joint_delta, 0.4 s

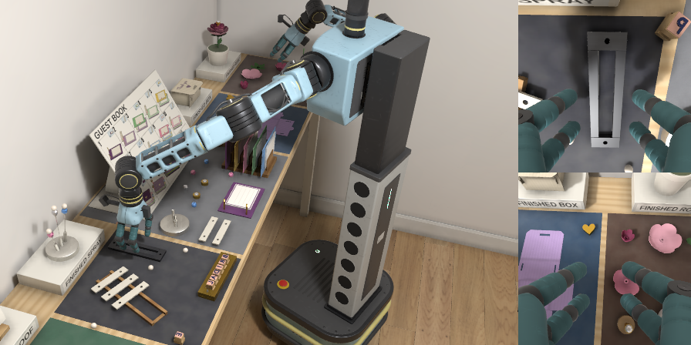R joints 30 61 -26 137 58 -82 120, 454 -188 201, 52 25 -82, 42 -91 0, 33, tips 19 -24 131, 19 24 131, -19 24 131, -19 -24 131. L joints 58 98 -94 55 -64 64 -117, 228 739 45, 0 0 -100, 37 -93 0, 52, tips 19 34 131, 19 -34 131, -19 -34 131, -19 34 131. Torso joints 717. Base. Camera -727 1485 1147, 48 -65 -59, -78 -62 4

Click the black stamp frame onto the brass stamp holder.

R500500500500500500500499t500500500i500500500m500500500r500500500 L481470466472544464481499t500500500i500500500m500500500r500500500 B500500500
